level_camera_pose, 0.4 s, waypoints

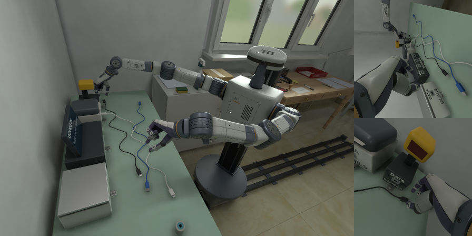R -416 582 998, 2 100 -5, -92 0 -38, 17, tips 15 24 124, 15 69 126, 6 44 74, -10 40 66, -22 39 59. L -47 469 468, -66 71 -26, 38 0 -93, 17, tips 15 -25 124, 15 -69 125, 6 -44 74, -10 -40 66, -22 -39 59. Base. Camera 638, 7 58 81, 99 -11 0
R396645500502600495408500462017t500500500i500500500m500500500r500500500l500500500 L488617367434571474538500407017t500500500i500500500m500500500r500500500l500500500 B500500500

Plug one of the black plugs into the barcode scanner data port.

R396657500502600495407500462017t500499500i500499500 Lm500500499r500499500l501500501
